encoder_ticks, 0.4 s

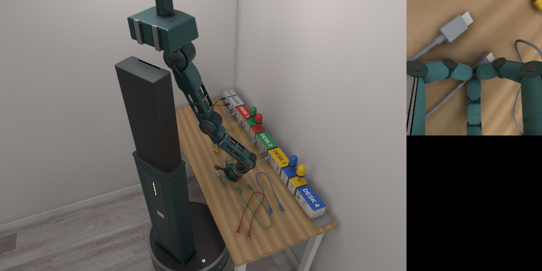R joints 72 15 39 -8 -90 -76, 198 -167 8, 37 51 -78, 93 -18 32, 9, tips 0 -12 136, 11 6 137, -12 7 136. Torso joints 838. Base. Camera -718 -800 1287, 56 49 -67, 63 -77 -4
2863,2221,2486,1955,1029,1182,9,0,-12,136,11,6,137,-12,7,136,838,0,0,2048

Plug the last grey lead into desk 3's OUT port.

2863,2224,2477,1956,1030,1182,0,0,-4,130,0,-1,128,0,0,127,838,0,0,2048
